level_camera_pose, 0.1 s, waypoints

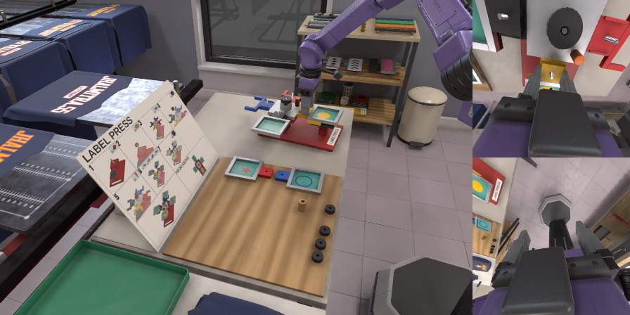R 616 303 1061, 0 100 0, 94 0 35, 94. L 226 587 1084, 0 100 1, 45 0 89, 39. Base. Camera 693, -2 59 81, 100 4 0
R654576515500600500594500535094 L557647521500600501545500589039 B500500500

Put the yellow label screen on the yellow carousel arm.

L557647521500600500544500590050
